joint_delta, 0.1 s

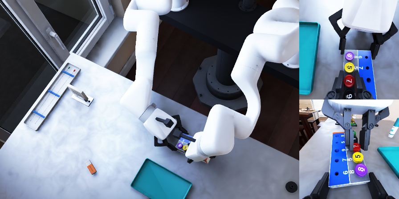R joints 20 68 8 48 72 56 -111, 723 137 29, 3 93 -37, 100 -1 7, 72. L joints 22 47 -35 64 50 78 -97, 737 210 81, 6 -40 -91, -99 -15 -1, 21. Camera 999 417 1307, -25 -34 -91, -58 80 -14

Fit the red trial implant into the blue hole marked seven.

R500500498504500497497494 L493498500484497516509479
